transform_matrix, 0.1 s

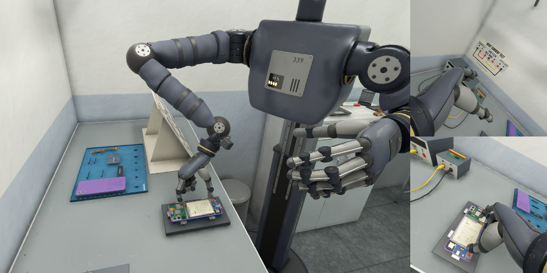R 390 -85 60, 6 30 -95, 89 -45 -8, 51, tips 15 1 124, 15 90 123, 6 43 74, -10 40 66, -21 39 59. L 471 201 385, 35 -88 -32, -93 -37 -1, 96, tips 15 12 123, 21 -106 124, 4 -106 125, -13 -107 122, -28 -104 102. Base. Camera 805 311 555, -67 -60 -45, -69 73 5
right matrix: 0.452 0.890 0.063 0.390 0.842 -0.449 0.299 -0.085 0.294 -0.083 -0.952 0.060; gripper: 0.051; thumb: 0.015 0.001 0.124; index: 0.015 0.090 0.123; middle: 0.006 0.043 0.074; ring: -0.010 0.040 0.066; little: -0.021 0.039 0.059
left matrix: 0.111 -0.929 0.354 0.471 -0.304 -0.370 -0.878 0.201 0.946 -0.011 -0.324 0.385; gripper: 0.096; thumb: 0.015 0.012 0.123; index: 0.021 -0.106 0.124; middle: 0.004 -0.106 0.125; ring: -0.013 -0.107 0.122; little: -0.028 -0.104 0.102
base: 0.000 0.000 0.000

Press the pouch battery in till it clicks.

right matrix: 0.459 0.887 0.053 0.390 0.849 -0.456 0.267 -0.084 0.261 -0.077 -0.962 0.058; gripper: 0.034; thumb: 0.015 0.013 0.110; index: 0.016 0.077 0.107
left matrix: 0.111 -0.929 0.354 0.471 -0.304 -0.370 -0.878 0.201 0.946 -0.010 -0.324 0.385
